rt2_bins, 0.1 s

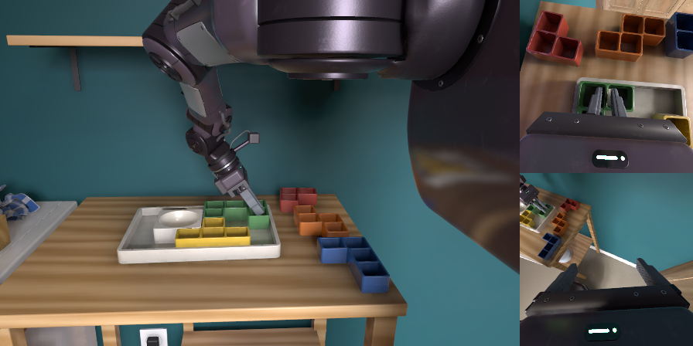R 367 -357 325, 62 28 -73, 44 -90 3, 110. L 643 208 42, -2 -56 -83, -100 3 0, 16. Camera -212 307 405, 95 -11 -31, -12 -99 1

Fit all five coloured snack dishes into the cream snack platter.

0 128 128 128 128 128 128 0 128 128 128 128 128 128 201
